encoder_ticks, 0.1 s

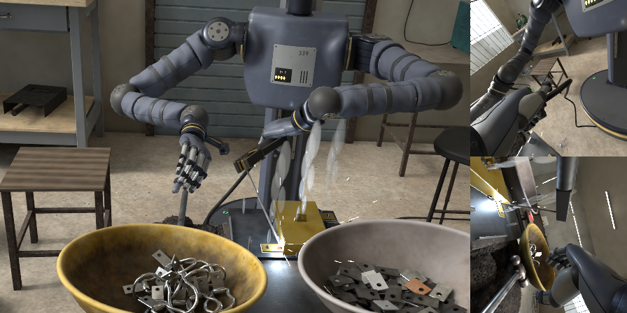R joints 37 50 -52 119 -6 -51 29, 610 -205 725, 72 -27 -64, 65 59 48, 55, tips 15 12 124, 21 82 125, 4 82 125, -12 82 121, -28 85 109. L joints 89 27 -93 94 128 -68 -58, 425 -5 742, -15 -1 -99, 46 89 -8, 0, tips 62 -97 79, 22 -42 61, 5 -44 80, -11 -34 70, -29 -46 76. Torso joints 443. Base. Camera 1660 26 1296, -90 -10 -42, -14 99 6
2470,2618,1460,3397,1984,1467,2378,55,15,12,124,21,82,125,4,82,125,-12,82,121,-28,85,109,3065,2360,995,3113,3505,1274,1392,0,62,-97,79,22,-42,61,5,-44,80,-11,-34,70,-29,-46,76,443,0,0,2048

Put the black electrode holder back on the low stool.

2470,2618,1460,3397,1983,1467,2378,55,15,11,124,21,82,125,4,81,125,-12,82,122,-28,85,109,3065,2364,997,3117,3504,1276,1390,0,65,-95,80,22,-43,60,5,-44,76,-11,-34,66,-29,-46,75,443,0,0,2048
